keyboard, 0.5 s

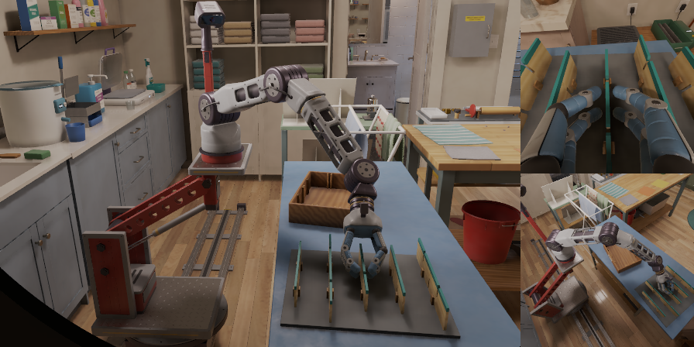R 229 570 926, -11 64 -76, -99 0 14, 16, tips 18 -16 147, 18 16 147, -18 16 147, -18 -16 147. Base. Camera 620, -1 33 94, 100 2 0

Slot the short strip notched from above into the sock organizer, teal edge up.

> f2 x16 thumb 0 8 0 index 0 -6 0 middle 0 -6 0 ring 0 6 0
